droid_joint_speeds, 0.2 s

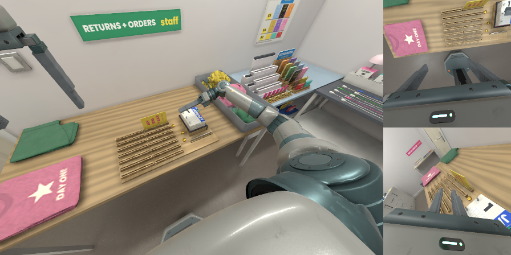R joints 37 51 -33 89 -61 65 -22, 643 -242 985, 20 90 -38, 62 -41 -66, 27. L joints 122 37 -85 112 -56 102 -100, 462 154 1279, 0 0 -100, 0 -100 0, 128. Torso joints 741. Base. Camera 125 -38 1463, 59 -31 -75, -46 -89 0

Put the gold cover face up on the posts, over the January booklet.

[0.56, -0.40, -0.28, -0.40, -0.37, 0.39, -0.38, 0.79, 0.00, 0.00, 0.00, 0.00, 0.00, 0.00, 0.00, 0.00, 0.000, 0.000, 0.000, 0.00]
